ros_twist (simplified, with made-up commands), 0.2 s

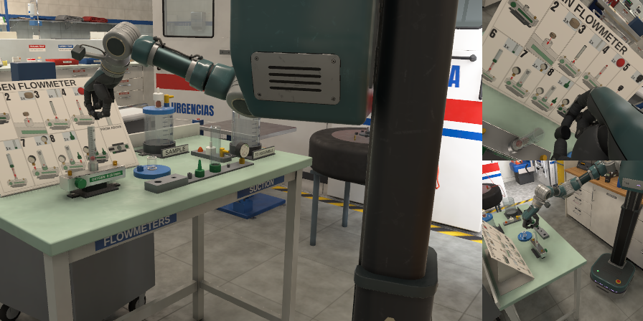R 656 -355 184, 0 0 -100, 91 -42 0, 5, tips 17 32 106, 18 60 108, 7 45 63, -10 43 55, -22 41 51. Base. Camera -106 652 395, 34 -91 -25, -94 -35 2

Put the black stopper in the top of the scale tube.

twist: {linear: {x: 0.014, y: 0.081, z: 0.000}, angular: {x: 0.02, y: -0.03, z: -0.06}}
gripper: {position: 0.000}
thumb: {thumb_x: 0.000, thumb_y: 0.000, thumb_z: 0.000}
index: {index_x: 0.000, index_y: 0.000, index_z: 0.000}
middle: {middle_x: 0.000, middle_y: 0.000, middle_z: 0.000}
ring: {ring_x: 0.000, ring_y: 0.000, ring_z: 0.000}
little: {little_x: 0.000, little_y: 0.000, little_z: 0.000}
cmd_vel: {linear: {x: 0.000, y: 0.000}, angular: {z: 0.00}}
